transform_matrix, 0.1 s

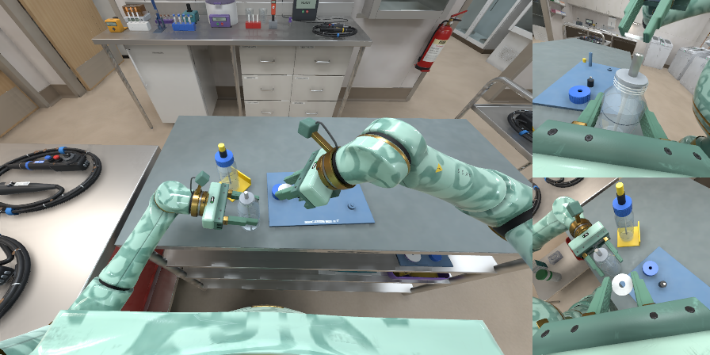R 363 -37 182, 27 54 -79, 89 -46 -1, 34. L 362 39 79, 0 -98 -21, -100 0 0, 57. Camera 120 1 532, 61 1 -79, 2 -100 0
right matrix: 0.371 0.887 0.274 0.363 0.701 -0.461 0.544 -0.037 0.609 -0.010 -0.793 0.182; gripper: 0.034
left matrix: 0.000 -1.000 -0.002 0.362 -0.215 0.002 -0.977 0.039 0.977 0.000 -0.215 0.079; gripper: 0.057

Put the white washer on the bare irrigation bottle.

right matrix: 0.335 0.908 0.252 0.353 0.716 -0.419 0.559 0.006 0.613 -0.007 -0.790 0.181; gripper: 0.000
left matrix: 0.001 -1.000 -0.001 0.362 -0.217 0.001 -0.976 0.040 0.976 0.001 -0.217 0.077; gripper: 0.047
